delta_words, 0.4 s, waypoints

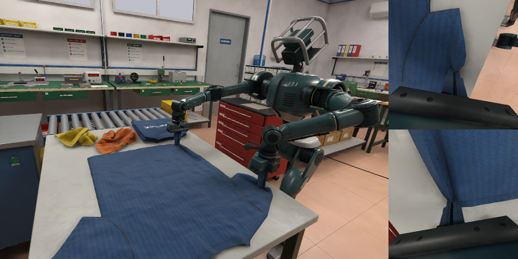R -67 460 1085, -1 100 1, -86 0 -51, 3. L 290 459 715, -1 100 0, 86 0 50, 3. Base. Camera 1274, 2 33 94, 100 -6 0

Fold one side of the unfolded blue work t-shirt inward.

R right 16 up 18 away 9 tipaway 1 close 3 L right 16 up 22 away 9 tipaway 0 close 3 B500500500
